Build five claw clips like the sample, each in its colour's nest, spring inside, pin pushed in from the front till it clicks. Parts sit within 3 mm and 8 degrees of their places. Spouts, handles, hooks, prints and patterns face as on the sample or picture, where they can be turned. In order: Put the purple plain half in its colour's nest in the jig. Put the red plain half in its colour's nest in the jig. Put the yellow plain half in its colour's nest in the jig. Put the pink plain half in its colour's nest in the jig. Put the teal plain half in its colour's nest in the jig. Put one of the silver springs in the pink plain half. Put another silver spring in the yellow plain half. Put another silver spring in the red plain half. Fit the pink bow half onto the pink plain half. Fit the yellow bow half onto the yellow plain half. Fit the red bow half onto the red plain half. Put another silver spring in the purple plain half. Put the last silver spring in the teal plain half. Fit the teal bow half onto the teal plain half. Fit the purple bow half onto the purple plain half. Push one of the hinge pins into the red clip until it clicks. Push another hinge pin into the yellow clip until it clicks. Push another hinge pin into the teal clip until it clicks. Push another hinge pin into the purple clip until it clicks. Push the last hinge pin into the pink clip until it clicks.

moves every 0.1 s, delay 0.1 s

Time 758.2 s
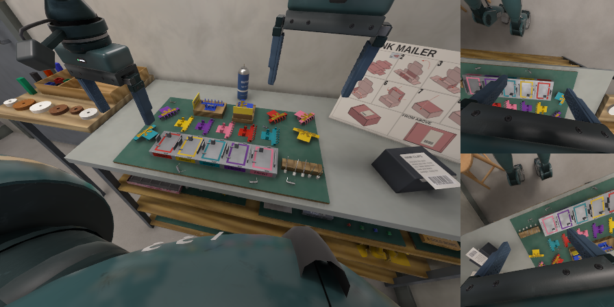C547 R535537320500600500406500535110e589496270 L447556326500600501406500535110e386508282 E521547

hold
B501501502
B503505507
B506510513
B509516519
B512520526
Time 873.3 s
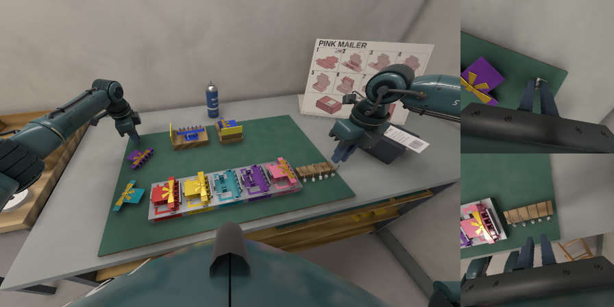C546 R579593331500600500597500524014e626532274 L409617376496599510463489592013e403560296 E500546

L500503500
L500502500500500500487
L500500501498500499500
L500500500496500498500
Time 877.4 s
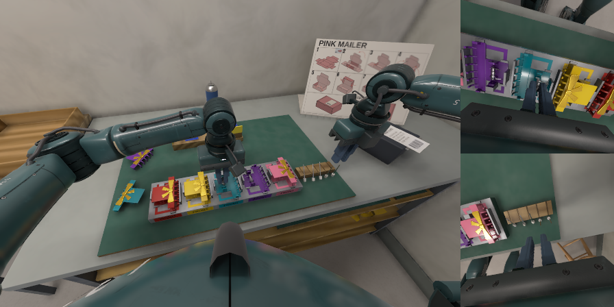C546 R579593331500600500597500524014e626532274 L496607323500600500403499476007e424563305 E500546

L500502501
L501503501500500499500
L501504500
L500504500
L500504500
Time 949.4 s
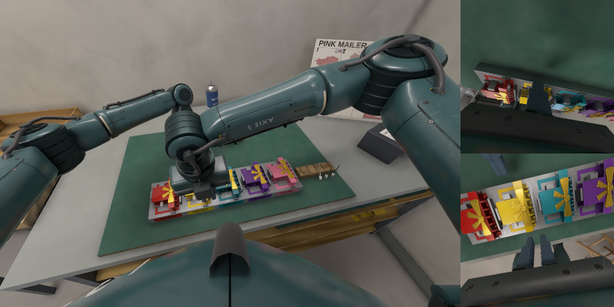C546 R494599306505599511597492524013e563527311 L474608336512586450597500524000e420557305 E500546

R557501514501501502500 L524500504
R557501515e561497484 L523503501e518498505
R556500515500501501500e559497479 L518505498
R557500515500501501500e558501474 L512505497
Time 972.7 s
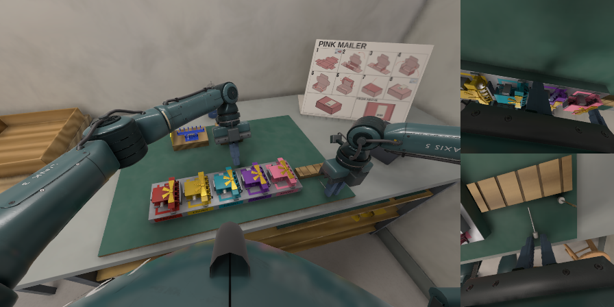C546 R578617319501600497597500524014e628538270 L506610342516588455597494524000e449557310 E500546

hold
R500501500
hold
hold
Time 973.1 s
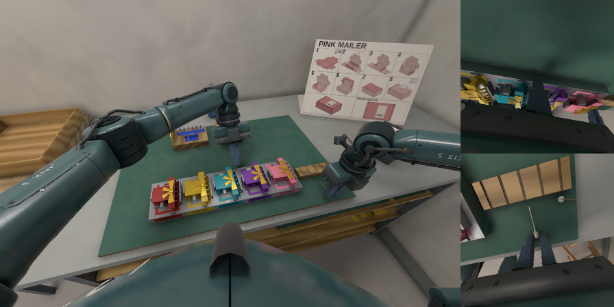C546 R578617319500600500597500524014e629538269 L506610342516588455597495524000e449557310 E500546

R500501502
R500502503e497497505
R500503502
R499503501
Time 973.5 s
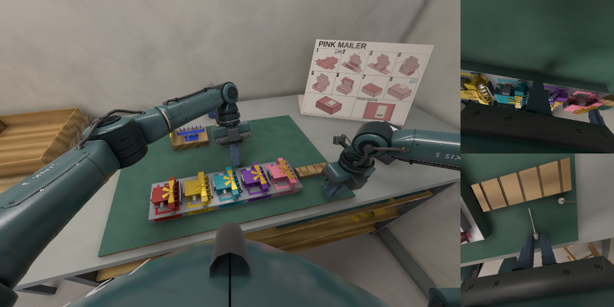C546 R578618319500600500597500523014e628538270 L506610342516588455597495524000e449557310 E500546

R500503500
hold
hold
R500500500500500500486
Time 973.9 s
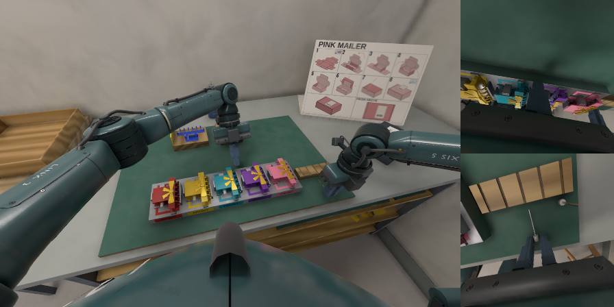C546 R578619320500600500597500524014e628538271 L506611342516588455597495524000e449557309 E500546

hold
hold
hold
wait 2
R499491499
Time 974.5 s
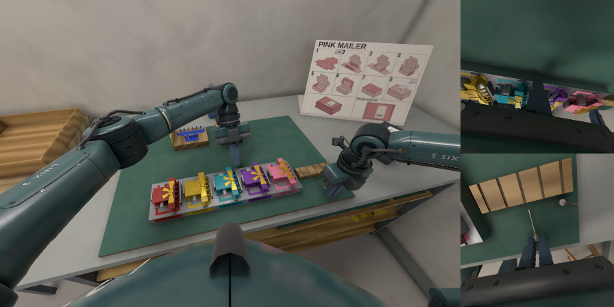C546 R578619320500600500597500524008e628538271 L506611342516588455597495524000e449557309 E500546

R496480499
R486469497501500499500
R475464494
R462471491502500499500e489485517
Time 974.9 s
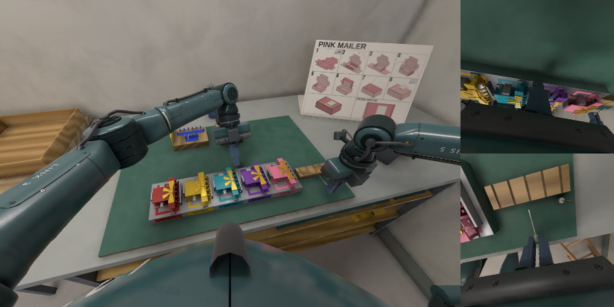C546 R575611319500600500597500523008e628536270 L506611342516588455597495524000e449557310 E500546

R452484489502500498500 L500501500
R446494487502500498500 L500504499
R444498486502500499500 L501507498
R443500486502499499500e458491542 L501508497
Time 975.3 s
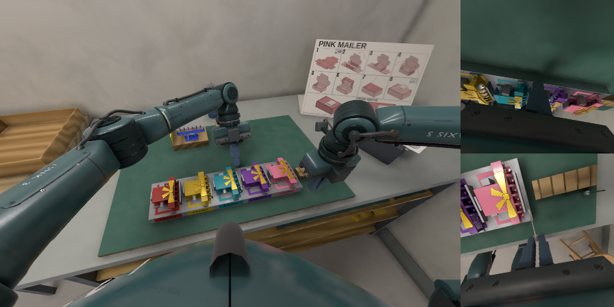C546 R556602314503600504597496524008e620530282 L506611341516588455597494524000e449557309 E500546

R444500487502499499500e453491540 L501506497
R450501488502500499500e453495534 L500506498
R458503489502500499500e458498527 L500506499
R472510493 L500509498
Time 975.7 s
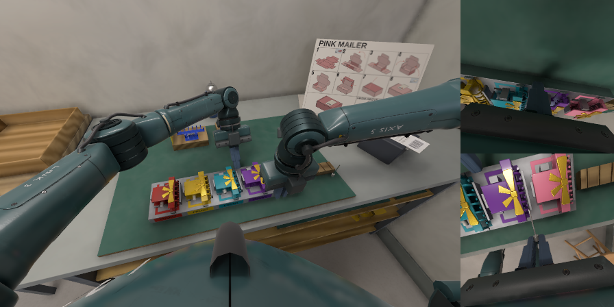C546 R530602308506600507597492524008e596526302 L507613341517588455597494524000e448559309 E500546

R483517497501500500500 L500512497
R493518499
R498515501
R500510501
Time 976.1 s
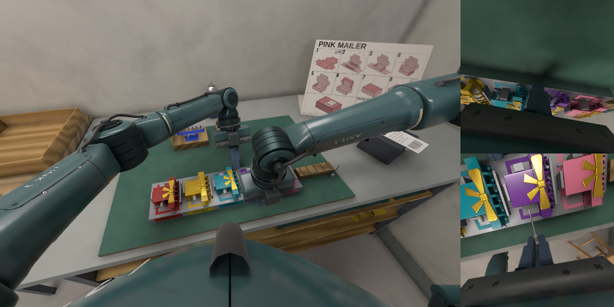C546 R523608306507599509597491524008e590529305 L507613341517588455597494524000e449559309 E500546

R501505501
hold
hold
hold
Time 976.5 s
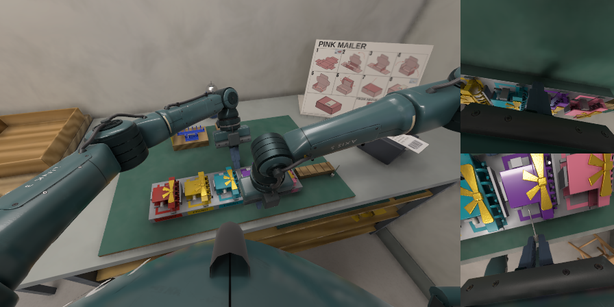C546 R523611306507599509597491524008e590531306 L507613341517587454597494524000e449559309 E500546

R499500501
R499500502500501499500
R499501503
R499501504
R499500505
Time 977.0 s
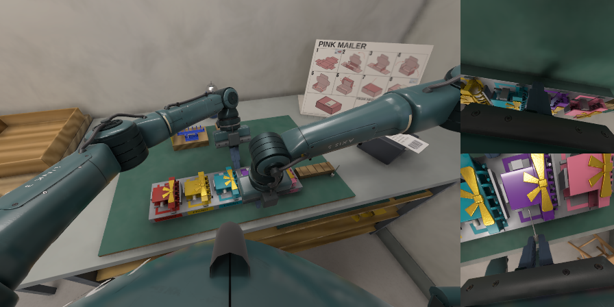C546 R523611307508599509597491523008e589531306 L507613341517587454597494524000e449559309 E500546

R499500506
R499500507
R499500506
R499500506
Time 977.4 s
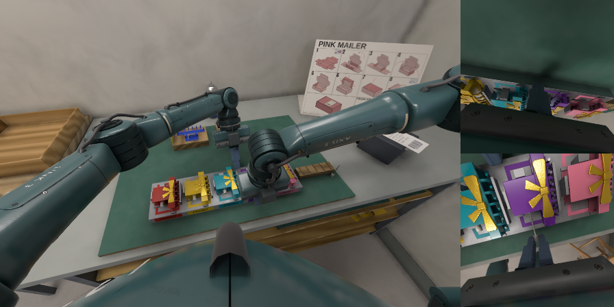C546 R522611309508599509597491523008e589531306 L507613341517587454597494524000e449559309 E500546

R499501506
R499501506
R499500505
hold
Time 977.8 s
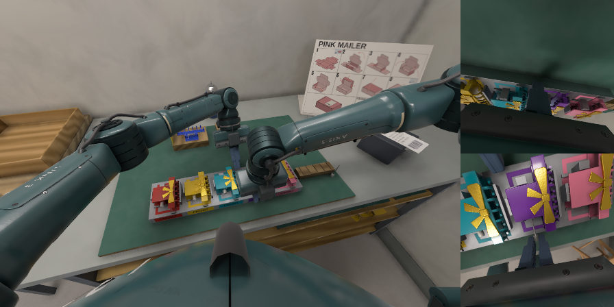C546 R522611312508599509597491523008e588531307 L507613341517587454597494524000e449559309 E500546

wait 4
R500501501
hold
hold
R500501502
R499500506
R498500510
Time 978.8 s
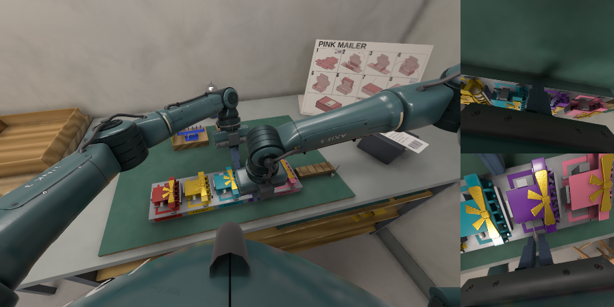C546 R522611312508599509597491523008e588532307 L507613341517588455597494524000e449559309 E500546

R498500512
R498501511 L500512497500500500500
R498501510
R498501512
